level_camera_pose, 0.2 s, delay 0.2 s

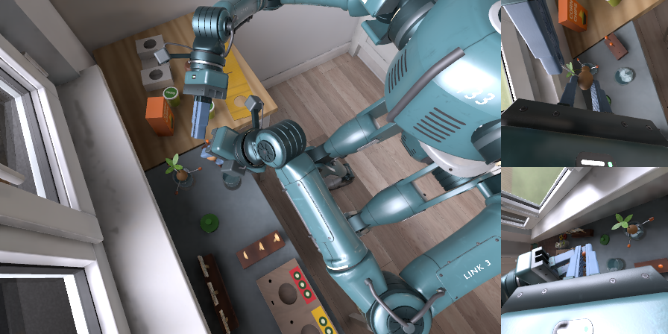R -118 480 277, -18 54 -82, -56 63 54, 7. L -90 519 241, -62 74 25, 74 66 -13, 27. Base. Camera 717, -2 92 38, 100 2 0
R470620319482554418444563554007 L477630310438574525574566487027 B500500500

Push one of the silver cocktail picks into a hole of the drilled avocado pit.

R471622319483554418444563554000 L477629311438574525574566488000
